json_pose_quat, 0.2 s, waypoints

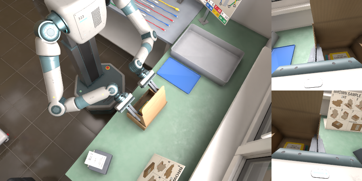R 678 -164 955, 86 3 -52, 4 -100 0, 2. L 669 59 954, 86 5 -51, 6 -100 0, 2. Base. Camera 851 -450 2123, -25 32 -91, 74 67 4
{"right": {"position": [0.678, -0.164, 0.955], "rotation": [0.010, -0.870, -0.016, -0.492], "gripper": 0.002}, "left": {"position": [0.669, 0.059, 0.954], "rotation": [0.012, -0.869, -0.026, -0.494], "gripper": 0.002}, "base": [0.000, 0.000, 0.000]}

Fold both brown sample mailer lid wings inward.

{"right": {"position": [0.669, -0.162, 0.938], "rotation": [0.005, -0.812, 0.019, -0.583], "gripper": 0.000}, "left": {"position": [0.658, 0.056, 0.937], "rotation": [0.018, -0.811, -0.060, -0.581], "gripper": 0.000}}
